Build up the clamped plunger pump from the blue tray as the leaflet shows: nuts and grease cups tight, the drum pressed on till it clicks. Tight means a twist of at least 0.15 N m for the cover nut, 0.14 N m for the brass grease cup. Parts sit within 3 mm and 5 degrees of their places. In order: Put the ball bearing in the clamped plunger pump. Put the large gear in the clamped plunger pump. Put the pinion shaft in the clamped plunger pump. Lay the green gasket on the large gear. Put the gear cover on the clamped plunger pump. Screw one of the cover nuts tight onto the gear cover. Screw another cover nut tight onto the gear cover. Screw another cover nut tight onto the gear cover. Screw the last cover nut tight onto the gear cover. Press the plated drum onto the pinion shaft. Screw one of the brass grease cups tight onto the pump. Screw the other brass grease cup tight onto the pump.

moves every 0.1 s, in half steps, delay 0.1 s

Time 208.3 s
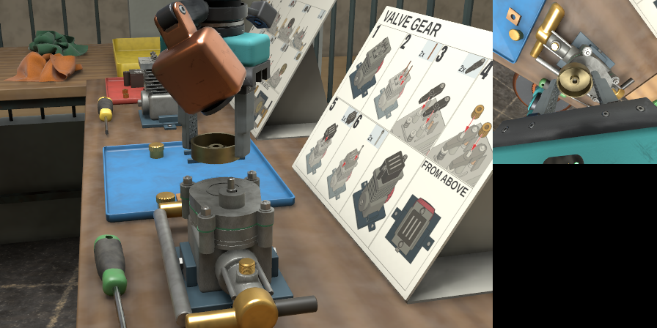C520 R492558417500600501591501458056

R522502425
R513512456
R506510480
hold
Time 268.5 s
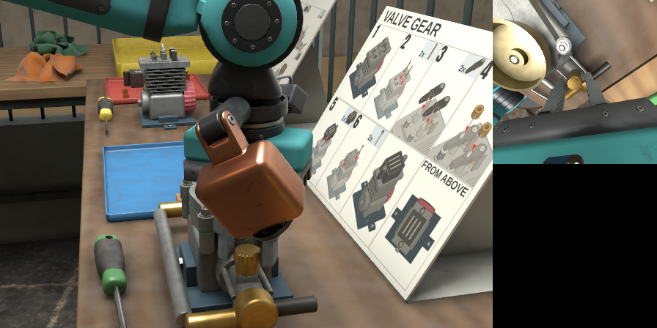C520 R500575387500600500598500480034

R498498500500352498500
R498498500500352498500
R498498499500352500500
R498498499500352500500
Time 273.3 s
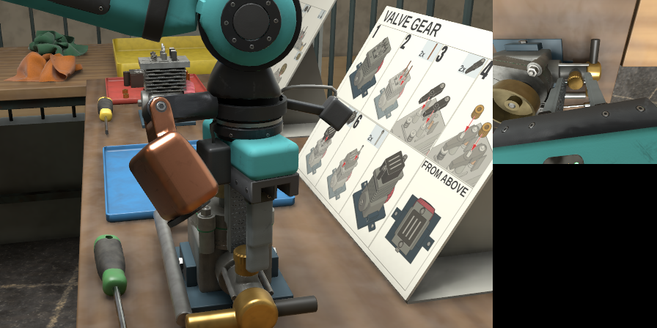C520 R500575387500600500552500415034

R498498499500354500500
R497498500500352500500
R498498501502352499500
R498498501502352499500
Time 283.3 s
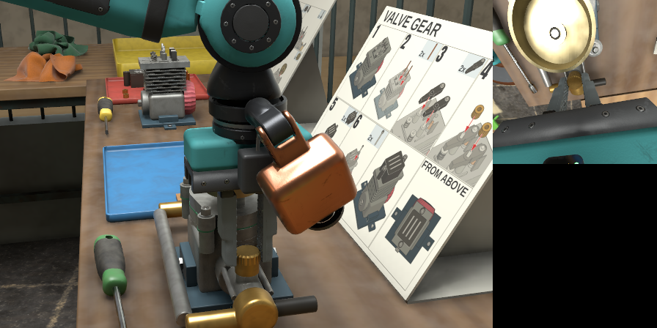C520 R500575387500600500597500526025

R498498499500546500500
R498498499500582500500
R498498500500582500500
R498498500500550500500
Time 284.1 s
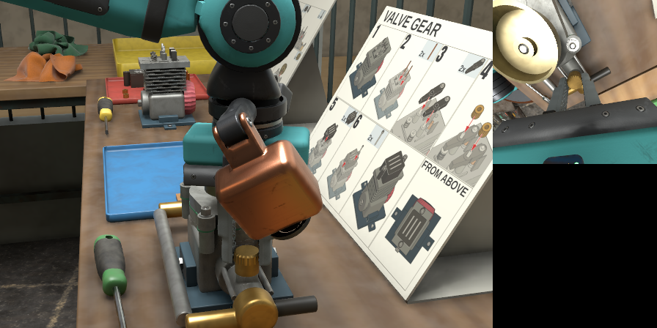C520 R500576387500600500599500487025

R498498500500502500510
hold
hold
hold
hold
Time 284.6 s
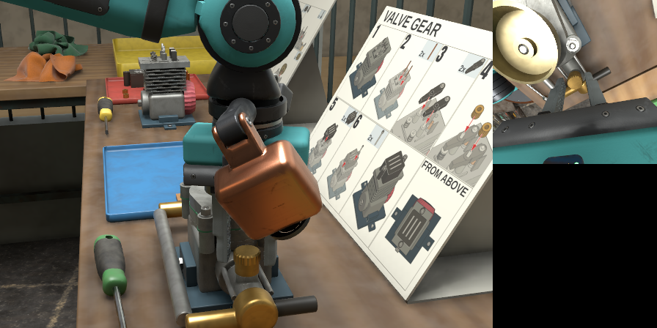C520 R500576387500600500599500486035

hold
R491474509500500500540
R485446520500500500540
R477412536500500498540
R470390545500500498540
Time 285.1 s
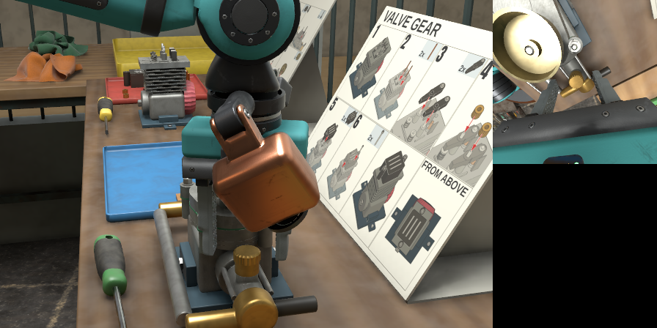C520 R499573388500600500599501486071

R466378549
R463374552
R465374551
R464378549
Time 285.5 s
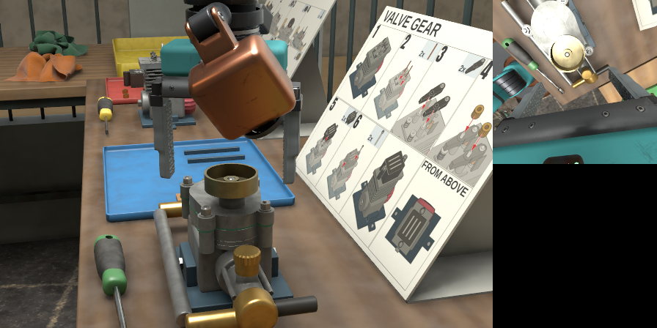C520 R495557395501600500599499486110

R470408543
R476442534
R485474520
hold
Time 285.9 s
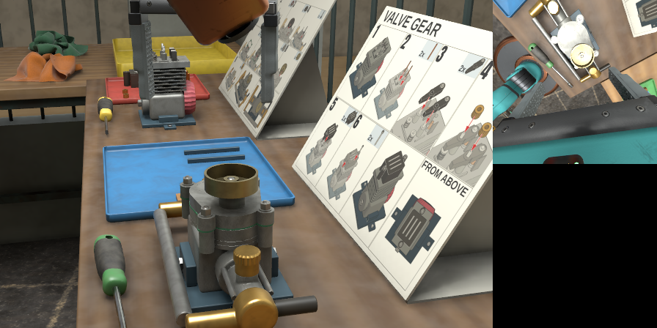C520 R489538403501600500599499486110

hold
hold
hold
hold
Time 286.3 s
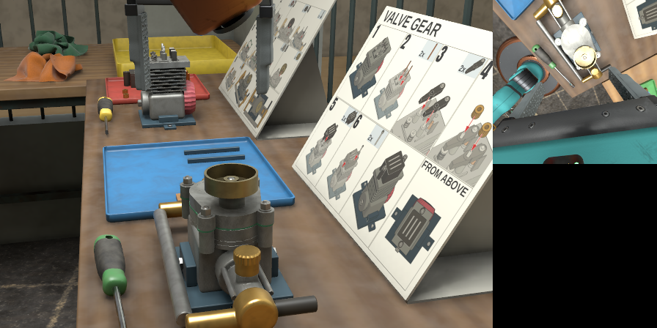C520 R489537404500600500599500486110

hold
hold
hold
hold
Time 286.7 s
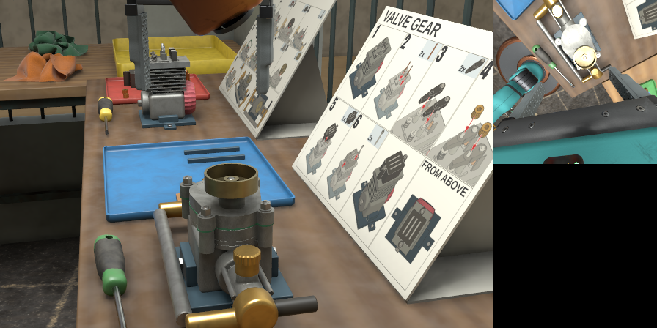C520 R489537404500600500599500486110

hold
hold
hold
hold
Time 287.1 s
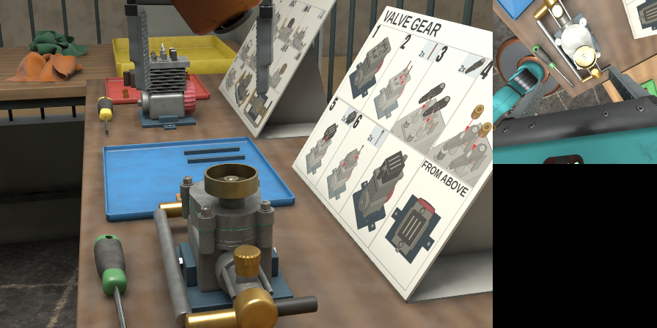C520 R489537404500600500599500486110

done
